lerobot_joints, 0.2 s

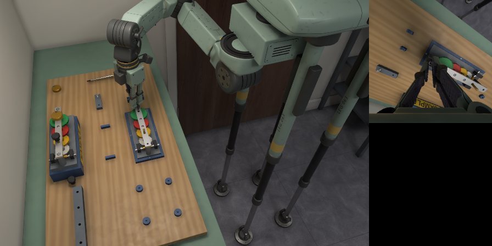R joints 81 101 -68 130 -67 99 -154, 549 -78 96, 0 0 -100, -45 89 0, 7. Torso joints 619. Base. Camera 634 658 791, -22 -63 -74, -95 33 1
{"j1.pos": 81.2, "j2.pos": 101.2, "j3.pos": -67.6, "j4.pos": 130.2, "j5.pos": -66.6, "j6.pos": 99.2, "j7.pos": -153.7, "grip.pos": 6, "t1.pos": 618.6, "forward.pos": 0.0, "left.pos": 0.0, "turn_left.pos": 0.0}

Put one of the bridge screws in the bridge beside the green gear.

{"j1.pos": 83.1, "j2.pos": 105.2, "j3.pos": -69.5, "j4.pos": 130.0, "j5.pos": -65.0, "j6.pos": 95.1, "j7.pos": -133.0, "grip.pos": 5, "t1.pos": 618.4, "forward.pos": -0.1, "left.pos": 0.0, "turn_left.pos": 0.0}
